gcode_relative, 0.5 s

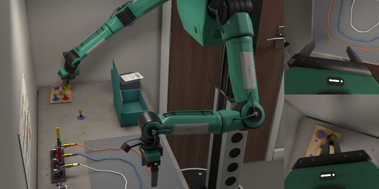R 660 -517 870, 19 -43 -89, -92 -39 0, 14. L 477 503 993, 0 0 -100, 0 -100 0, 110. Base. Camera 824 1594 1966, -24 -84 -49, -96 28 1

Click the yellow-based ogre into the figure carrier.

T1 G91 G1 X4.7 Y-10.1 Z-3.2 A-1.1 B-0.1 C0.0 S0.1
